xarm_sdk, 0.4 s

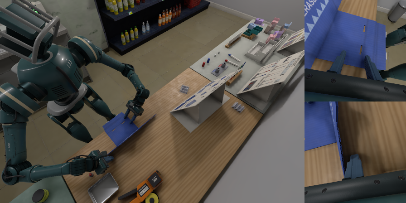R 483 -183 23, 18 50 -85, 94 -33 0, 0. L 423 67 18, -19 -69 -70, -96 27 0, 46. Base. Camera 792 -231 866, -29 49 -82, 87 50 -2
right.set_servo_cartesian([482.6, -182.6, 23.5, 180.0, -32.3, 70.6])
right.set_gripper_position(0)
left.set_servo_cartesian([423.2, 66.7, 18.0, -179.8, -45.7, -105.8])
left.set_gripper_position(359)
base.move(0.0, 0.0, 0.0)

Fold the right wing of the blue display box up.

right.set_servo_cartesian([458.5, -179.2, 26.8, 177.3, -32.1, 74.6])
right.set_gripper_position(2)
left.set_servo_cartesian([422.1, 67.1, 7.4, -180.7, -44.7, -105.2])
